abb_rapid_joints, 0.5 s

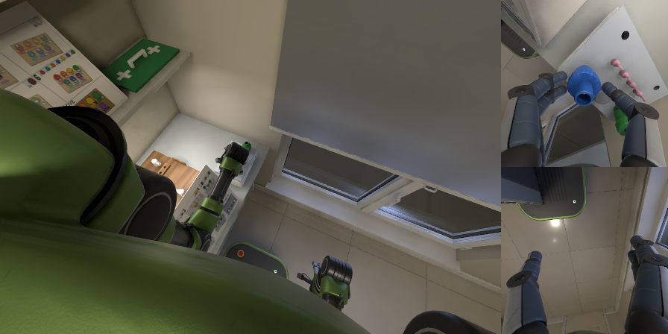R joints -1 -38 112 0 -108 1, 152 -219 70, 11 0 -99, 99 0 11, 126, tips 0 -75 146, 12 74 147, -12 74 147. L joints 3 -7 103 -27 -67 -134, 468 285 146, 0 -1 -100, 72 70 0, 52, tips 0 35 145, 12 -33 146, -12 -34 146. Torso joints 785. Base. Head 25 62. Camera 89 27 991, 43 20 -88, 42 -91 0
T_ROB_R: MoveAbsJ [-0.8,-38.1,112.4,0.3,-108.1,0.6], vmax, fine, tool0;
T_ROB_R: g_MoveTo 126.1;
T_ROB_R: Set_thumb [0.0,-74.9,145.6];
T_ROB_R: Set_index [11.5,73.7,146.7];
T_ROB_R: Set_middle [-11.5,73.7,146.7];
T_ROB_L: MoveAbsJ [2.7,-6.9,103.2,-27.3,-66.7,-134.3], vmax, fine, tool0;
T_ROB_L: g_MoveTo 51.7;
T_ROB_L: Set_thumb [0.0,35.2,145.2];
T_ROB_L: Set_index [11.5,-33.2,146.3];
T_ROB_L: Set_middle [-11.5,-34.0,146.2];
Set_torso [784.5];
Set_base [0.0,0.0,0.0];
Set_head [25.0,62.0];

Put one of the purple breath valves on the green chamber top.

T_ROB_R: Set_index [11.5,73.6,146.8];
T_ROB_R: Set_middle [-11.5,73.6,146.8];
T_ROB_L: MoveAbsJ [2.6,-6.8,105.6,-26.8,-69.0,-135.4], vmax, fine, tool0;
T_ROB_L: g_MoveTo 52.6;
T_ROB_L: Set_thumb [0.0,34.8,145.2];
T_ROB_L: Set_index [11.5,-34.1,146.3];
T_ROB_L: Set_middle [-11.5,-34.8,146.3];
